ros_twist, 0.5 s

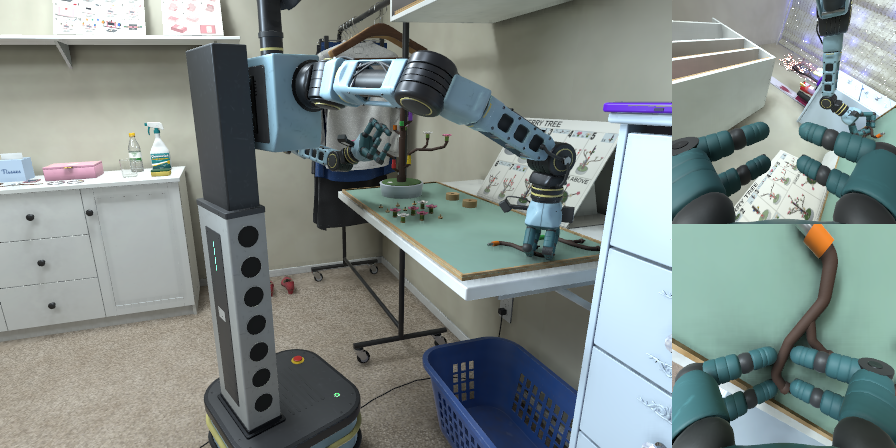R 325 -631 820, 2 1 -100, 94 35 2, 10, tips 19 -13 108, 19 13 109, -19 13 109, -19 -14 108. L 314 -164 1064, 10 -90 42, -47 -42 -78, 24, tips 19 20 109, 19 -20 109, -19 -20 109, -19 20 109. Base. Camera -525 -1062 1168, 56 78 -29, 81 -59 -3

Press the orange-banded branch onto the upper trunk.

right_twist: {linear: {x: 0.001, y: 0.000, z: 0.000}, angular: {x: 0.00, y: 0.00, z: 0.00}}
right_gripper: {position: 0.000}
right_thumb: {thumb_x: 0.000, thumb_y: 0.005, thumb_z: -0.005}
right_index: {index_x: 0.000, index_y: -0.010, index_z: -0.009}
right_middle: {middle_x: 0.000, middle_y: -0.011, middle_z: -0.009}
right_ring: {ring_x: 0.000, ring_y: 0.010, ring_z: -0.009}
left_twist: {linear: {x: 0.001, y: 0.000, z: 0.000}, angular: {x: 0.00, y: 0.00, z: 0.00}}
left_gripper: {position: 0.024}
left_thumb: {thumb_x: 0.000, thumb_y: 0.000, thumb_z: 0.000}
left_index: {index_x: 0.000, index_y: 0.000, index_z: 0.000}
left_middle: {middle_x: 0.000, middle_y: 0.000, middle_z: 0.000}
left_ring: {ring_x: 0.000, ring_y: 0.000, ring_z: 0.000}
cmd_vel: {linear: {x: 0.000, y: 0.000}, angular: {z: 0.000}}
